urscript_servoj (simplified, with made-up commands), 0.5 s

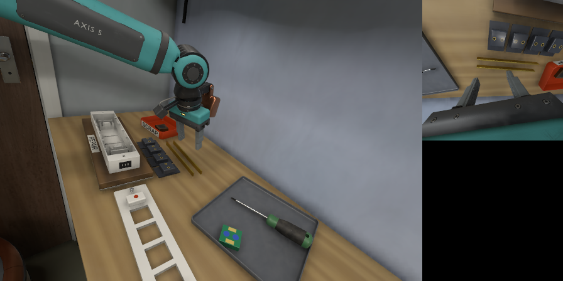R joints -1 8 96 8 64 -33, 778 48 111, 20 13 -97, -53 85 1, 59. Camera 584 -435 389, 43 78 -45, 90 -39 19
servoj([-0.0259, 0.1377, 1.6828, 0.1449, 1.1107, -0.5799])
rq_move(118)

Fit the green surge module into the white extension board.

servoj([0.1916, 0.1850, 1.6244, 0.2100, 1.1801, -0.9867])
